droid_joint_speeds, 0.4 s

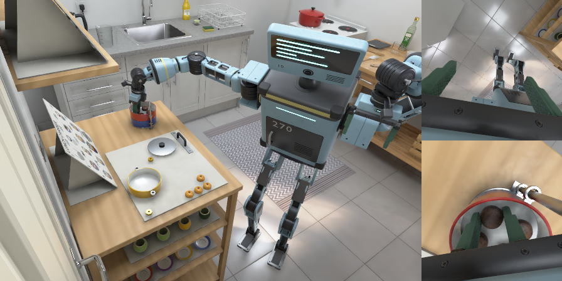R joints 96 102 -87 66 -85 72 34, 252 -815 67, 5 -13 -99, -94 -35 -1, 36. L joints 18 140 40 105 147 -97 41, 341 266 435, 0 0 -100, 0 -100 0, 110. Torso joints 439. Base. Camera 1240 226 970, -69 -39 -62, -53 84 6

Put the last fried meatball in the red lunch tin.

[0.00, 0.00, 0.00, 0.00, 0.00, 0.00, 0.00, 0.62, 0.00, 0.00, 0.00, 0.00, 0.00, 0.00, 0.00, 0.00, 0.000, 0.000, 0.000, 0.000]
